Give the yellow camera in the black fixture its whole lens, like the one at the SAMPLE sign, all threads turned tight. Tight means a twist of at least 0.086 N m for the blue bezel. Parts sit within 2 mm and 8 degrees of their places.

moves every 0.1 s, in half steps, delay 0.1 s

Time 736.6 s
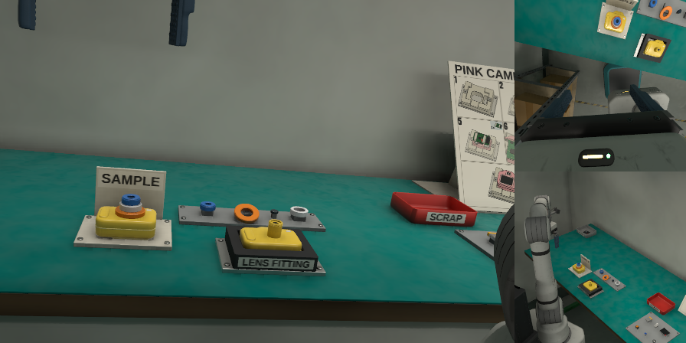C515 R470504354499600500589500546110e555430320

hold
R506506508502500501500
R512516521504500501460
R524530539506500500460
R532542554508500500460
R539550564510500501460
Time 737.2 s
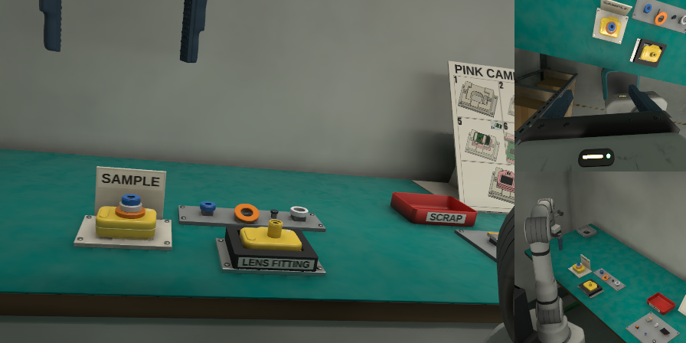C515 R474509360499600504589499546101e556430319

R541554569512500502460
R543556572512500502461
R543556572512500502500
R543554572514500502500
R543556570515500500500
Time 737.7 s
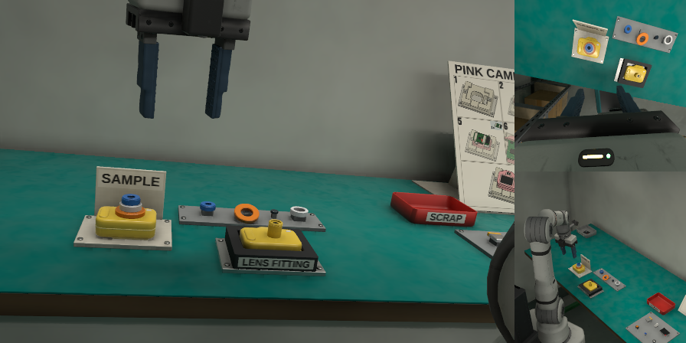C515 R484524378497599513589496546056e555430320

R543556570513500500500
R543556572512500502500
R543556572514500502500
R543556572515500500500
R541556571513500500500
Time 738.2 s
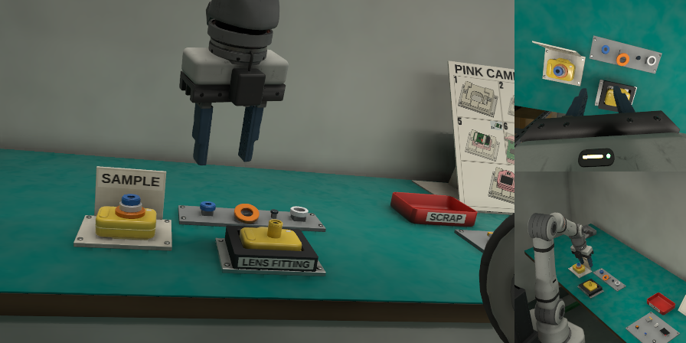C515 R496539397496597525589492545049e551431326

R539560571512500502500
R533560563512500502500
R525558554512500502500
R515548540510500501500
R507536525506500500500
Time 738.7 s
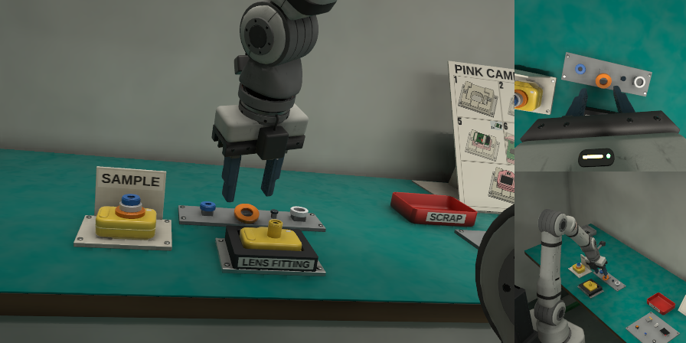C515 R504555414495594534589489544049e544434339

R501520511
R501508504502500501500
hold
hold
hold
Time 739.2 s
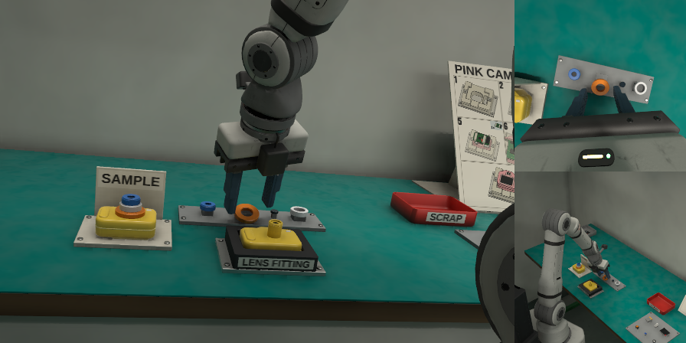C515 R505558417495593536589488544049e542435344

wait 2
R498506506506500502500
R499514510508498502500
R498516508506498502500
R498514506
hold
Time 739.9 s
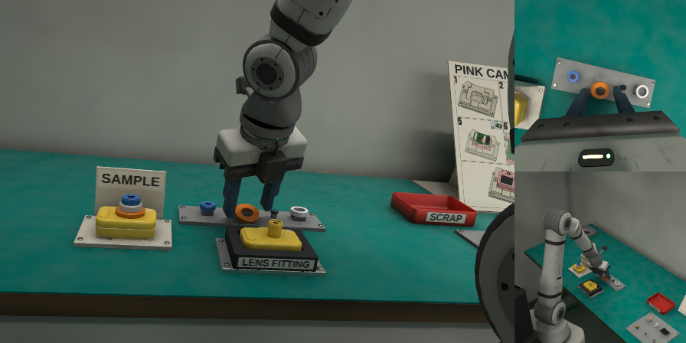C515 R505561418493592540589487544049e541436345

R499504502
hold
R500500500500500500478
hold
hold
